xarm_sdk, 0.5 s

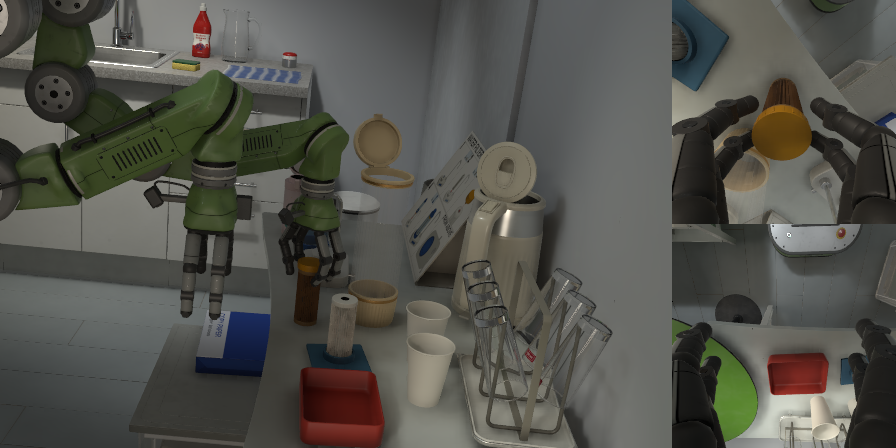R 355 -157 215, 0 0 -100, 0 100 0, 126, tips 18 -74 147, 18 74 147, -18 74 147, -18 -74 147. L 506 205 102, 0 0 -100, -73 68 0, 46, tips 18 31 147, 18 -31 147, -18 -31 146, -18 31 147. Base. Camera 459 -1218 681, 6 95 -32, 99 -3 10
right.set_servo_cartesian([355.4, -156.9, 215.0, -180.0, -0.1, 180.0])
right.set_gripper_position(850)
right.move_thumb(18.4, -73.8, 146.7)
right.move_index(18.4, 73.6, 146.7)
right.move_middle(-18.4, 73.6, 146.7)
right.move_ring(-18.4, -73.6, 146.7)
left.set_servo_cartesian([505.9, 204.7, 101.6, -179.9, -0.1, -133.0])
left.set_gripper_position(312)
left.move_thumb(18.2, 31.3, 146.6)
left.move_index(18.4, -31.1, 146.7)
left.move_middle(-18.4, -30.8, 146.4)
left.move_ring(-18.4, 31.0, 146.6)
base.move(0.0, 0.0, 0.0)

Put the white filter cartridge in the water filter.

right.set_servo_cartesian([355.3, -156.9, 215.0, -180.0, -0.1, 180.0])
left.set_servo_cartesian([512.7, 190.6, 154.8, -179.9, -0.1, -133.0])
left.set_gripper_position(346)
left.move_thumb(18.1, 33.7, 146.6)
left.move_index(18.4, -33.6, 146.7)
left.move_middle(-18.4, -34.4, 146.4)
left.move_ring(-18.4, 34.1, 146.6)
